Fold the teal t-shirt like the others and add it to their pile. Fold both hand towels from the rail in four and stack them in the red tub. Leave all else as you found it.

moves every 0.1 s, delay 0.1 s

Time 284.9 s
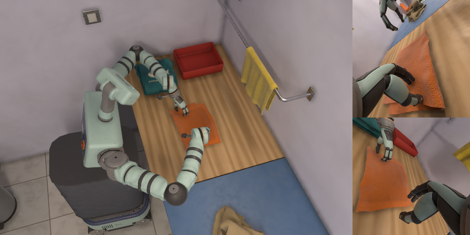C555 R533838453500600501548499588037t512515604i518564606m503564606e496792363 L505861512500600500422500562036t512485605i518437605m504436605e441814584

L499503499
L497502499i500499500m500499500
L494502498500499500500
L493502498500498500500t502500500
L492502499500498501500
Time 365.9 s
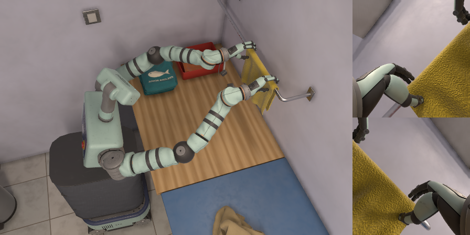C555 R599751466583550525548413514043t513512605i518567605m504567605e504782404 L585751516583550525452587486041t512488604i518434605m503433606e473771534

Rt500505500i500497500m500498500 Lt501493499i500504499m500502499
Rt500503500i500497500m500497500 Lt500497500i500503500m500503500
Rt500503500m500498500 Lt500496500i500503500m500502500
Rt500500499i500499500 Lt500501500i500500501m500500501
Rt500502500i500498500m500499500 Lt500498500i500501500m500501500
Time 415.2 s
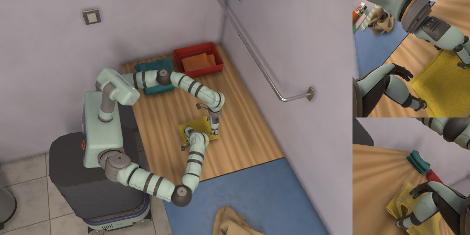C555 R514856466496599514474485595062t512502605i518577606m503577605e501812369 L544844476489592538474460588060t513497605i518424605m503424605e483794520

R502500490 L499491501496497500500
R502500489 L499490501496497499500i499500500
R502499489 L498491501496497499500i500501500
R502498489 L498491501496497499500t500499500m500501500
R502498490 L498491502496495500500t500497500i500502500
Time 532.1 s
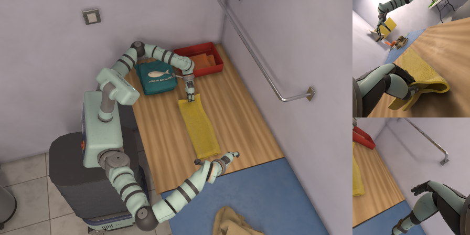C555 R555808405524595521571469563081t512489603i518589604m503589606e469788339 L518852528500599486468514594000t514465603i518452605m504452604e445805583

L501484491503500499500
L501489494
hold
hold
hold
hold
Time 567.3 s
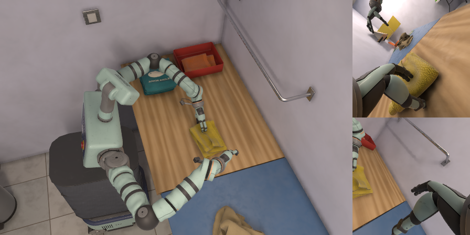C555 R554808407523595521571469563081t512490603i518589604m503590605e470787339 L532861488507598482464520591058t513496605i518425605m503425605e467810564

hold
L499500499499500500500i500501500
L500500498498500499500t500496500i500505500m500505500
L500501497497500499500t500496500i500505500m500505500
L500501496496500499500t500493500i500505500m500505500
L500501496496500498500t500490500i500505500m500505500
L500502497496500498500t500493500i500505500m500505500e500507499
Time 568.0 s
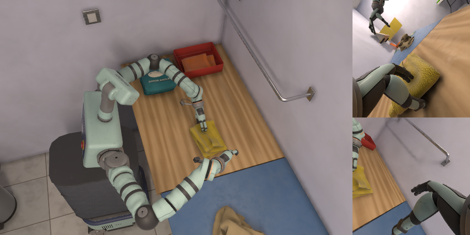C555 R554808407523595521571469563081t512490603i518589604m503590605e470787339 L533861487508597478464523590053t513495605i518430605m503430605e467812564

L500502497495500498500t500490500i500505500m500505500
L500502496494500498500t500494500i500505500m500505500
L500502496494500498500t500490500i500505500m500505500
L500502496494500497500t500494500i500505500m500505500
L500503496t500491500i500505500m500505500
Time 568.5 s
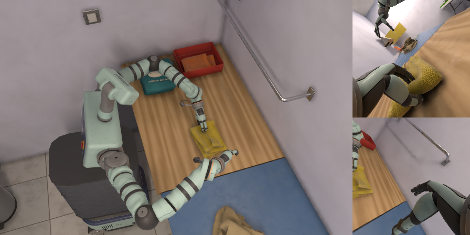C555 R554808407523595521571469563081t512490603i518589604m503590605e470787339 L533861485511595470465532588037t513486604i518436605m504436605e466815564

L500502497498500499500t500495500i500505500m500507500
Li500505500m500505500
L499501499t500497500i500506500m500505500
Lt500497500i500506500m500505500
Lt500496500m500506500
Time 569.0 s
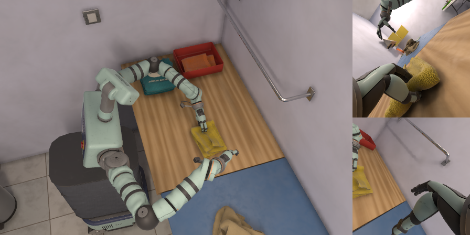C555 R554808407523595521571469563081t512490603i518589604m503590605e470787339 L534861484513594467466535587023t513478604i518442606m504442606e466818564

Lt500496500
Lt501494498i500507498m500504498
Lt502484495i499514496m500508497
Lt503475490i499519493m500511495
Lt503475490i499519493m500511496
hold
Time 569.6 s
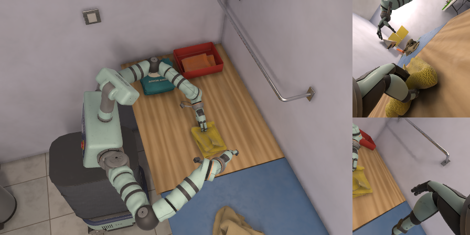C555 R554808407523595521571469563081t512490603i518589604m503590605e470787339 L534861484514593467466536587009t513470603i518449605m503446605e466818564

hold
hold
Li498517493m501510496
Lt503480491
Li498518493m500511496
Lt503480491
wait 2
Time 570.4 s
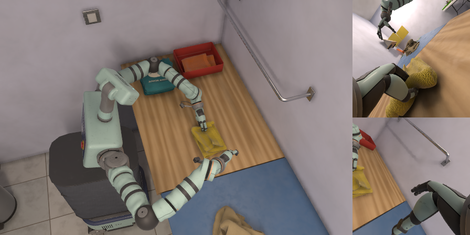C555 R554808407523595521571469563081t512490603i518589604m503590605e470787339 L534861484514593467466536587007t511469603i514450605m502448605e466818565

Lt504479491
hold
Li503518493
Lm502511496
hold
Lt501478490
Li492515493m500511496
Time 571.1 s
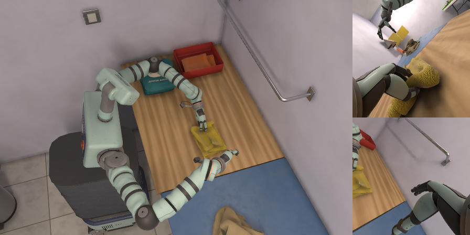C555 R554808407523595521571469563081t512490603i518589604m503590605e470787339 L534861484514593467466536587006t516469603i525453605m504448605e466818565

hold
Li493516493
Li497518492
hold
hold
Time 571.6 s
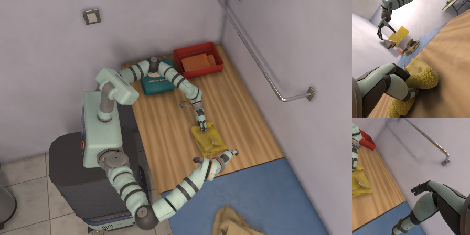C555 R554808407523595521571469563081t512490603i518589604m503590605e470787339 L534861484514593467466536587006t512469603i516451605m503449606e466818565

hold
Lt504477490
hold
hold
hold
Lm501511495
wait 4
L500498500
L500494500501500501500
L500491500
L499489500
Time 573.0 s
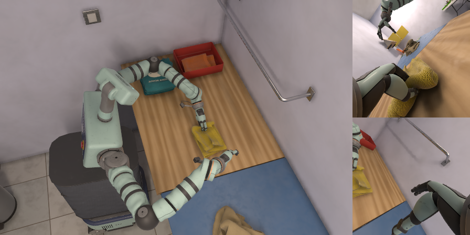C555 R554808407523595521571469563081t512490603i518589604m503590605e470787339 L534860484513594467466535587006t511468603i514451605m503449606e466817564

L498487499501500500500
L499487499
L499486499
L499486500501500501500
L500486500
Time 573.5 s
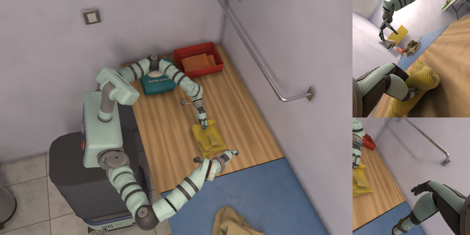C555 R554808407523595521571469563081t512490603i518589604m503590605e470787339 L534854483512594468465534587006t511469603i514451605m503449605e467813564

L500486500
L499485500501500500500
L499483499502499500500e503485497
L499483499503498500500
L500482499503498500500
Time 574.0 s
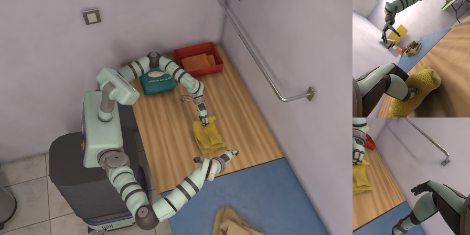C555 R554808407523595521571469563081t512490603i518589604m503590605e470787339 L535847483512595471465531588006t511469603i514451605m503449605e467806564

L500481499502499500500
L499481499502499500500
L499481500502499499500
L500481500502499499500
L500481500503498500500
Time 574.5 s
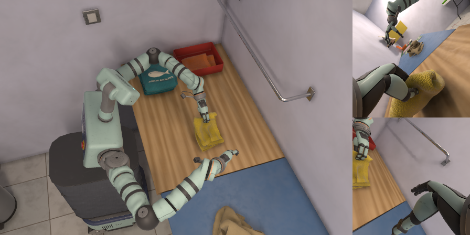C555 R554808407523595521571469563081t512490603i518589604m503590605e470787339 L535837483513596476462527589006t511469603i514452605m503450605e468798562

L499481500503498500500
L499481500501496500500
L499482501501494500500e498484497
L499482502501493500500e497482497
L499481502501493499500
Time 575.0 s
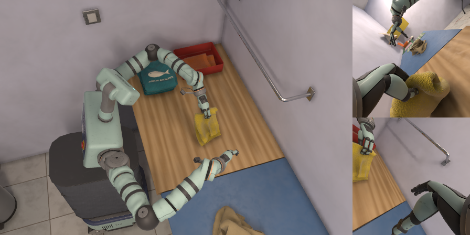C555 R554808407523595521571469563081t512490603i518589604m503590605e470787339 L536828483514597481457523587006t511469603i514452605m503450605e467790561

L498481503501493499500i502518492
L498481503501492500500
L498482504502492500500
L498483504502493499500t502476489m500511495
L499485504501493499500i494516493
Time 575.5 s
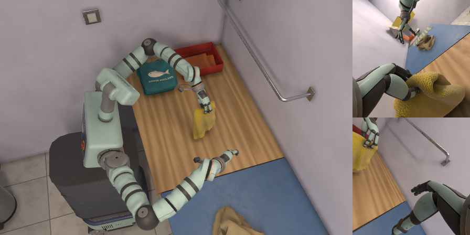C555 R554808407523595521571469563081t512490603i518589604m503590605e470787339 L536818484517598485444522580005t515470604i523454605m504450605e463780560

L499485505501493499500i493515493
L498486506500491499500i495517493
L498487506500489499500i501518492
L498488507500487499500e492483496
L498488508500487499500t505475489e491483496
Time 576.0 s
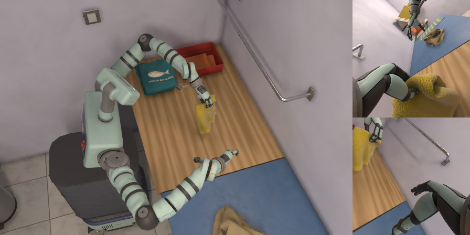C555 R554808407523595521571469563081t512490603i518589604m503590605e470787339 L536811487520597490432522570005t511470604i516453605m503451605e459772560

L498489509500488498500m501510496e491485497
L498489510500488498500
L498489511500487498500
L498491512500487498500i499518491
L498491511499488499500
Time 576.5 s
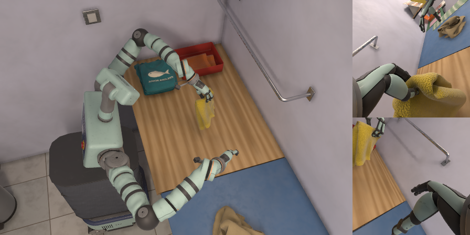C555 R554808407523595521571469563081t512490603i518589604m503590605e470787339 L536806492525597495418524552005t511470604i517453605m503451605e453763559

L499491511499488499500t505474488
L499492511501488498500
L499493510502488498500
L499493510501488498500
L499493511501488498500
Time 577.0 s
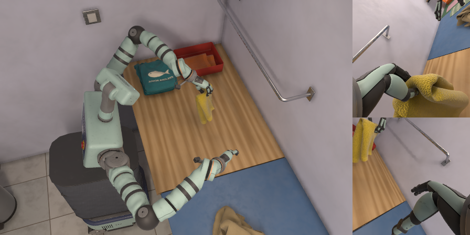C555 R554808407523595521571469563081t512490603i518589604m503590605e470787339 L536802498528596501409527531005t510470604i518453605m503451606e449758557

L499493512502488498500
L499494512502489498500
L499495513502489498500e498492492
L500494513501488498500e499493492
L500494512501488498500e503499496
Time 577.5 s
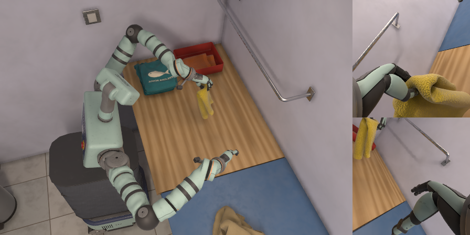C555 R554808407523595521571469563081t512490603i518589604m503590605e470787339 L536800505530595510405529511005t510470604i518454605m503451606e447754555

L500496512502489498500m501511495e505503499
hold
L499498503500498499500
hold
hold
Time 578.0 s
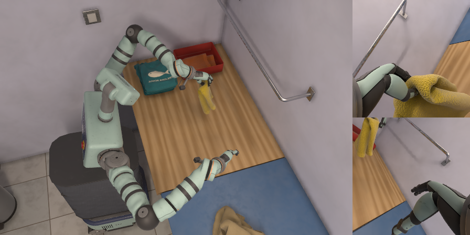C555 R554808407523595521571469563081t512490603i518589604m503590605e470787339 L537798509531594516405532497005t510470604i518454605m504450606e448754554

hold
hold
hold
hold
hold
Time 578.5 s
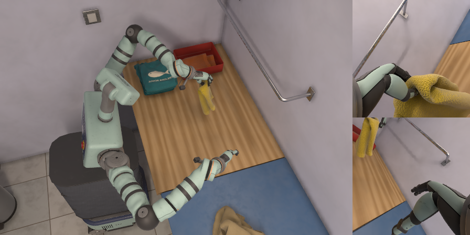C555 R554808407523595521571469563081t512490603i518589604m503590605e470787339 L537798509531594516405532497005t510470604i518454605m504450606e448754554

hold
hold
hold
hold
hold
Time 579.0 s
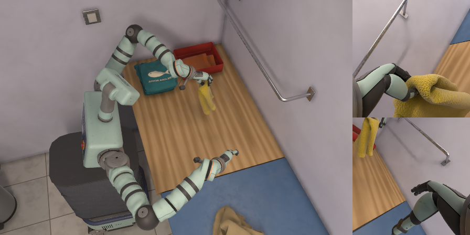C555 R554808407523595521571469563081t512490603i518589604m503590605e470787339 L537798509531594516405532497005t510470604i518454605m504450606e448754554

hold
hold
hold
hold
hold
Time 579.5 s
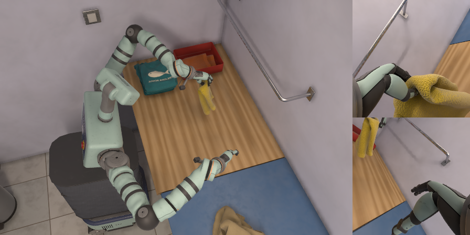C555 R554808407523595521571469563081t512490603i518589604m503590605e470787339 L537798509531594516405532497005t510470604i518454605m504450606e448754554

hold
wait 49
L500495508t506473488i499518492
L501492516501499499500t506473487i499519491
L502491519501498498500t506472487i499519491
L502491520m500512494
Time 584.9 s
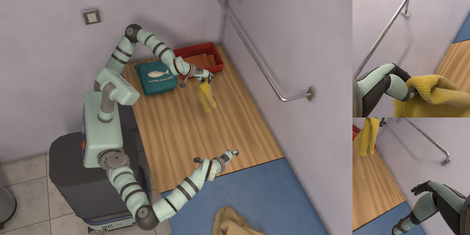C555 R554808407523595521571469563081t512490603i518589604m503590605e470787339 L538796514532593517406533497005t509470604i516454605m504450606e447754556

L503491520500499498500
L503491521501499498500
L503492521501499498500
L504493522501499498500
L504493523501499498500
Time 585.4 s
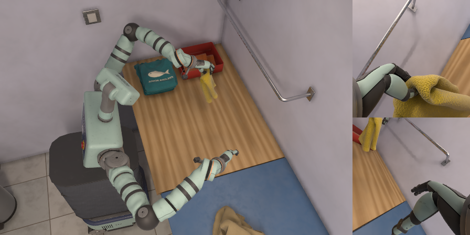C555 R554808407523595521571469563081t512490603i518589604m503590605e470787339 L541792525535592518407536495005t509469604i517454605m504450606e444757561

L504494523501499498500
L505495524501499498500
L505495525501499497500
L505494525501500497500
L505494527501500497500e498506506
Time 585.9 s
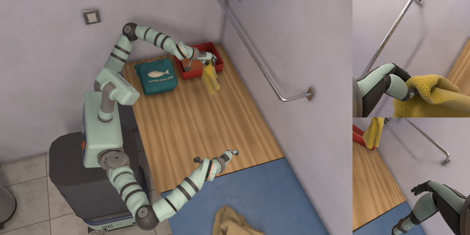C555 R554808407523595521571469563081t512490603i518589604m503590605e470787339 L544790538538590520408540494005t509469604i517454605m504450606e442760566

L506495528501500496500e498505506
L506496529502500496500i499520490
L506495529502499497500
L507497529501499497500
L508497529501500497500
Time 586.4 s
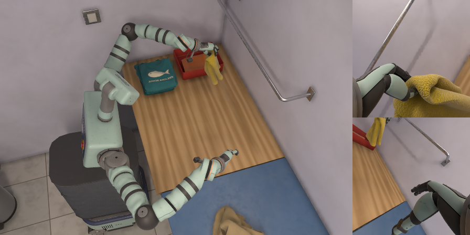C555 R554808407523595521571469563081t512490603i518589604m503590605e470787339 L549788554543587523411545495004t509469604i518454605m504450606e440764570

L507497529502500497500
L506497528502500496500
L506498527501500495500m500513494
L506499527502500495500
L507499528502500495500
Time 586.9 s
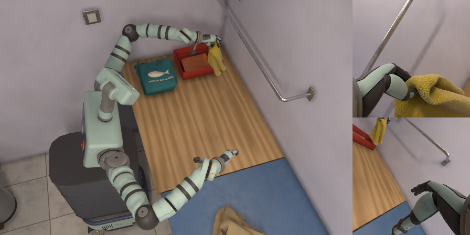C555 R554808407523595521571469563081t512490603i518589604m503590605e470787339 L554788570549584525414551496004t509469604i518454605m504450606e440768573

L507499528502500495500
L507499528502500495500
L507499528502501495500e507506499
L507499527502501494500
L507498525502500494500
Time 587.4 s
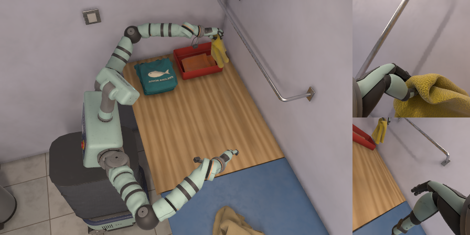C555 R554808407523595521571469563081t512490603i518589604m503590605e470787339 L559788586556578527419558499004t509469604i518453606m504450606e441773575

L506499523502500495500
L506500521502500495500
L506499520502500495500
L506500518501500495500
L506501516501500496500
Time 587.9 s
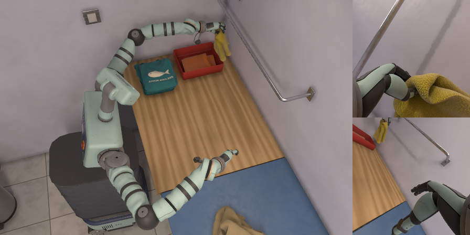C555 R554808407523595521571469563081t512490603i518589604m503590605e470787339 L564788598563572529425566501004t509469604i518453606m504450607e445777575

L506501515502500496500
L506502515502500496500
L505503514502501497500
L505504513502501497500
L505505512501500496500
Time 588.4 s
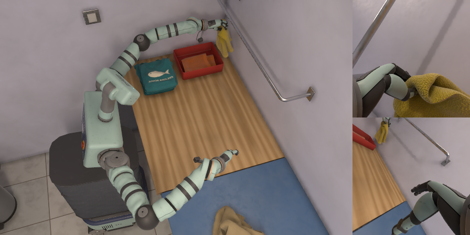C555 R554808407523595521571469563081t512490603i518589604m503590605e470787339 L568790607567567530429570504004t509469604i518453606m504450607e452786574

L504504511501500496500
L504504509502500496500
L503505507502500496500
L501504504
hold
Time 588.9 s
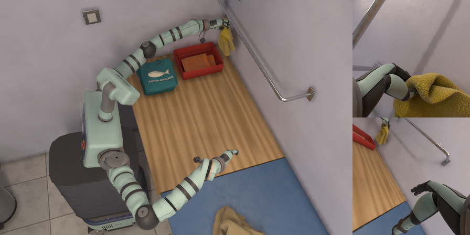C555 R554808407523595521571469563081t512490603i518589604m503590605e470787339 L572794613572562531433574505004t509468603i518453606m504450607e459796571

L497498498
hold
hold
hold
hold
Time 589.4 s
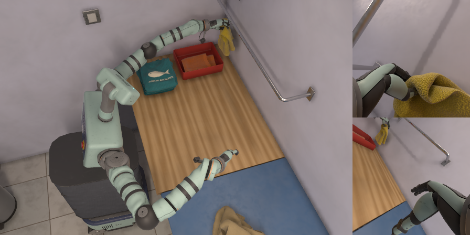C555 R554808407523595521571469563081t512490603i518589604m503590605e470787339 L572794613572562532433574505004t509468603i518453606m504450607e460797570

hold
hold
hold
hold
hold
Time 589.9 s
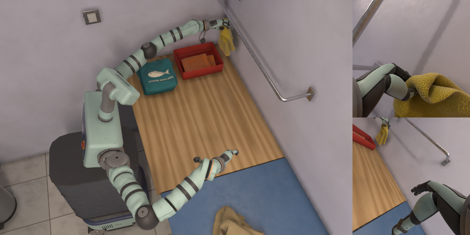C555 R554808407523595521571469563081t512490603i518589604m503590605e470787339 L572794613572562532433574505004t509468603i518453606m504450607e460797570

hold
hold
hold
hold
hold
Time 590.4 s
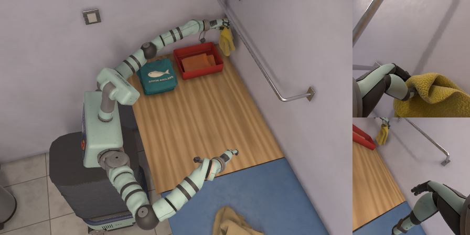C555 R554808407523595521571469563081t512490603i518589604m503590605e470787339 L572794613572562532433574505004t509468603i518453606m504450607e460797570

hold
hold
hold
hold
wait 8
L497510500t507473487
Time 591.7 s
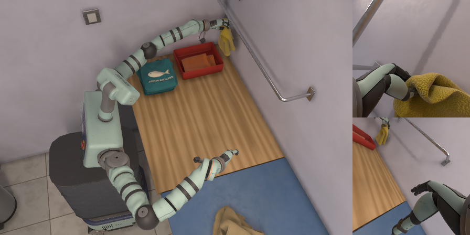C555 R554808407523595521571469563081t512490603i518589604m503590605e470787339 L572794613572562532433574505004t509468603i518453606m504450607e460797570

L497522502500500500500i498520490
L497526503t507474488
L497524502
L496520501500500501500i498519491
L496517500m500513494
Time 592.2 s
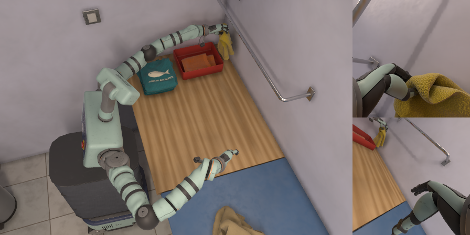C555 R554808408523595521571469563081t512490603i518589604m503590605e470787339 L572805615571562532433574505004t510469604i519453606m504450607e460803572

L497514500
L497511500499500500500
L496507498499500503500
L493504497498500505500
L491501496498500506500
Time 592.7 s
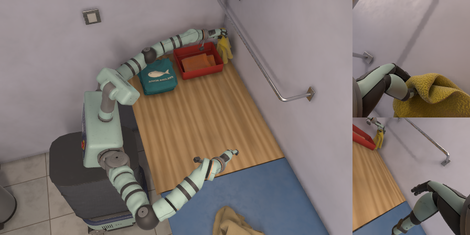C555 R554808408523595521571469563081t512490603i518589604m503590605e470787339 L571814616570565531431572505004t508469603i516453606m502450607e459807572

L488501496498500506500t507474488
L486502496498499506500e488484508
L485502495497499507500
L484501495497500507500
L485501495498500507500
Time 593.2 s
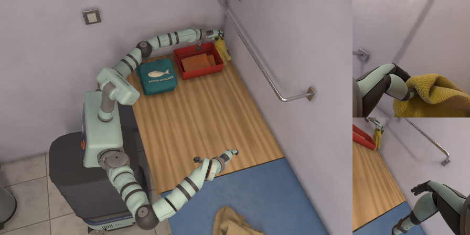C555 R554808407523595521571469563081t512490603i518589604m503590605e470787339 L566816615561574529423563501004t508469604i516453606m502450606e453799577

L486501496498500507500
L486502496498499506500i500519491
L486502495498499506500
L485502495497500507500
L485502495497500507500
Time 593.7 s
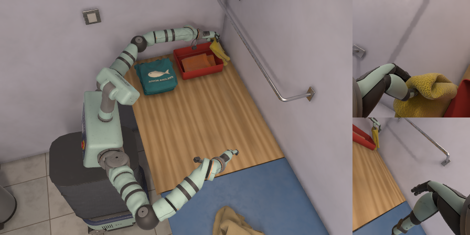C555 R554808408523595521571469563081t512490603i518589604m503590605e470787339 L559818613551582526416554498005t509469604i517454606m502451606e446792580

L485502495498499506500
L486502496498499506500
L487502496498500507500
L487504496498500506500
L487505496498499505500
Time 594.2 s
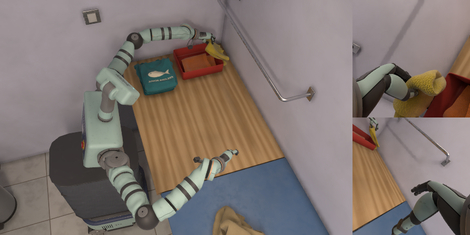C555 R554808407523595521571469563081t512490603i518589604m503590605e470787339 L551821611540589523410542495005t509470604i518454606m502451606e441789581

L487505496498499505500
L488504496498500504500
L488505496499500504500e498496500
L488506497499499505500
L489505497498499505500
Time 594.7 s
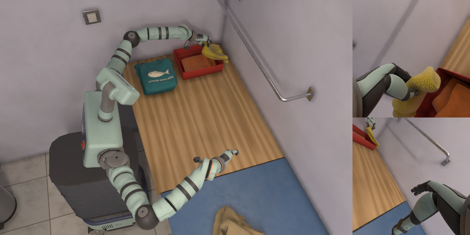C555 R554808408523595521571469563081t512490603i518589604m503590605e470787339 L545825609533592520406535493005t509470604i518454605m502451606e437787583

L489506496498500504500
L489506496499500503500
L489506497499500503500
L489506497499500504500
L490507497499500504500
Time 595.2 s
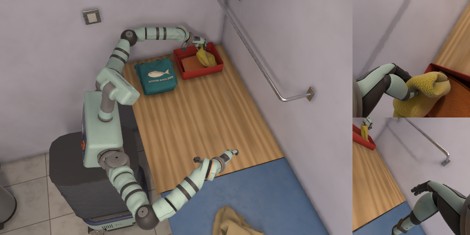C555 R554808408523595521571469563081t512490603i518589604m503590605e470787339 L539829608526595518404528492005t509470604i518454605m502451606e433786584

L490507497499500503500
L490507497499500503500
L490506496499500503500
L490506496499500503500
L490506497499500502500
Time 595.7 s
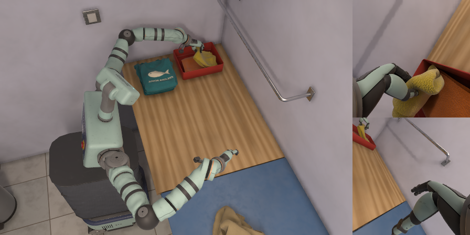C555 R554808408523595521571469563081t512490603i518589604m503590605e470787339 L534834607520597517403521491005t509470604i518454605m503452606e431786585

L490507497499500502500
L490507496499500502500
L490507496499500502500
L491507497500500503500
L491507497500500503500
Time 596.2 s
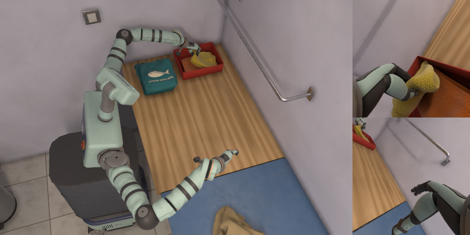C555 R554808408523595521571469563081t512490603i518589604m503590605e470787339 L529839605516598515402518491005t509470604i518454605m503452606e427787586

L491507497499500502500
L491507497499500502500
L491506497499500502500
L491506497499500503500
L492506497
